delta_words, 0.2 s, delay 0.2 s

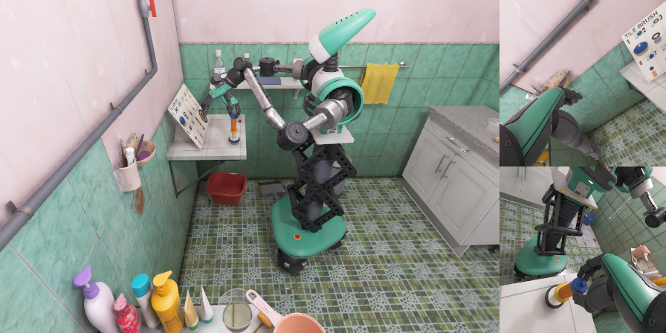R -92 650 1395, 3 100 0, 78 -2 -63, 28, tips 15 25 124, 24 68 125, 6 68 125, -10 41 59, -21 40 53. L -128 464 1034, 0 100 0, 100 0 2, 96, tips 15 12 123, 21 -106 124, 4 -106 125, -13 -107 122, -28 -104 102. Base. Camera 1660, 0 59 81, 100 -1 0

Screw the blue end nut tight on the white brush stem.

R down 5 cw 7 close 14t500509498i499494499m500496499r500501498l500501498 L right 0 B500500500
